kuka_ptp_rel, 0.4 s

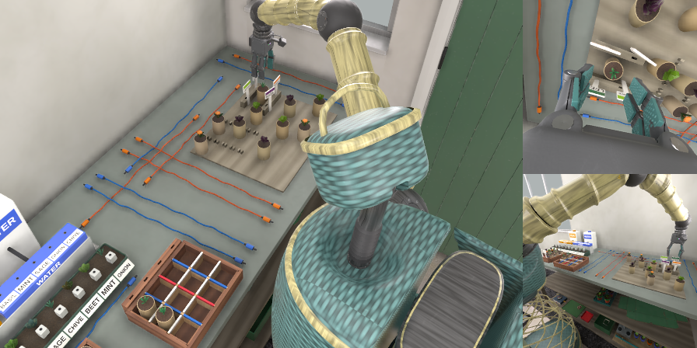R joints 127 34 -6 61 -17 -62 -35, 828 -705 956, -1 0 -100, -19 98 0, 62. Torso joints 613. Base. Camera -104 493 2060, 41 -53 -75, -78 -62 1

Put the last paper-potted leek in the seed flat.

PTP_REL {A1 -0.16, A2 0.09, A3 -0.16, A4 1.59, A5 -0.09, A6 1.71, A7 0.29}
